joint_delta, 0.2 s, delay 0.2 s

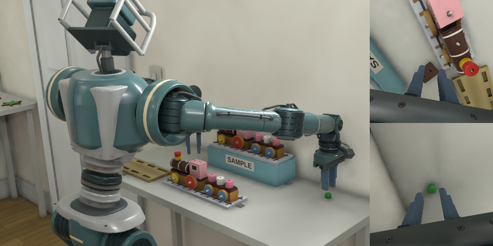R joints 78 49 -95 57 -89 74 -76, 551 -427 47, -1 0 -100, -100 10 1, 31. L joints 84 23 -94 100 83 -85 -57, 423 43 113, 0 0 -100, -71 71 0, 25. Torso joints 428. Base. Camera -914 -1175 762, 70 66 -29, 67 -74 -6

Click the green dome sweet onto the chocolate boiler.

L488515488477489520300532 B500500500
